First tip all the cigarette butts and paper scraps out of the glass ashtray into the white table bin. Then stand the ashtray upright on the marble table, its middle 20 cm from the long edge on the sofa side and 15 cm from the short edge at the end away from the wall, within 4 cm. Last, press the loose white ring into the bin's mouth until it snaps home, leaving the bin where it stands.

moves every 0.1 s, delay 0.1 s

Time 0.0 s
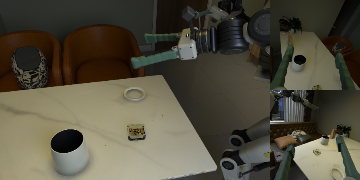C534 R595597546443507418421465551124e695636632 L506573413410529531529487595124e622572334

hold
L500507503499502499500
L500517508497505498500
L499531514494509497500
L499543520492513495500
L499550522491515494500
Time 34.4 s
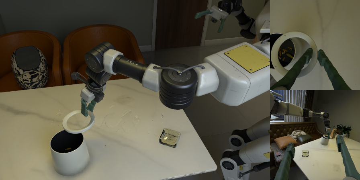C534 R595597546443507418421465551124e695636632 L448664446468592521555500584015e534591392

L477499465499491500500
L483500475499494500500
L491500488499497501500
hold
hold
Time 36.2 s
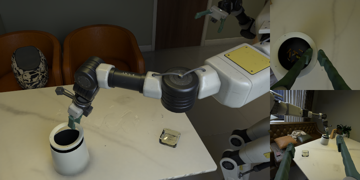C534 R595597546443507418421465551124e695636632 L438668433464590525544492590015e535593390

L499505499
L498502497
L498501496499500501500
L499502496497500501500
L500505498495500502500
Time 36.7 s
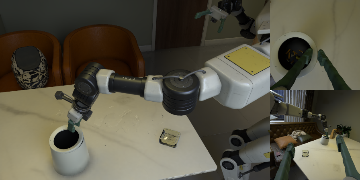C534 R595597546443507418421465551124e695636632 L438671432463589527544491589015e536594389

L500508500494500503500
L500510501493499503500
L500509501493500503500
L501505501495500502500
hold
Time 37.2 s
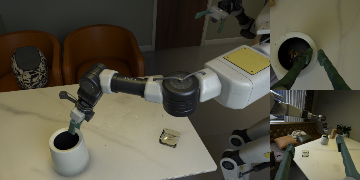C534 R595597546443507418421465551124e695636632 L438675432459589517544504590015e536596389

L500501499
hold
hold
L500501500
L500501500500500500517
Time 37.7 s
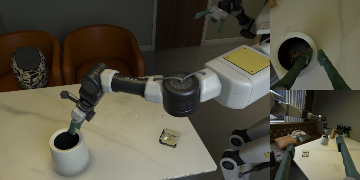C534 R595597546443507418421465551124e695636632 L438675432458589515544505590015e536596389

hold
hold
hold
hold
hold
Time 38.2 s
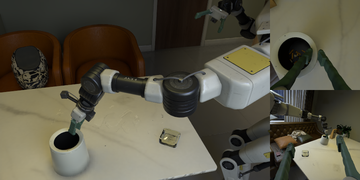C534 R595597546443507418421465551124e695636632 L438675432458590515544505590018e536596389

hold
hold
L499498500
L499493500e500494499
L499488499500500500521e499491499
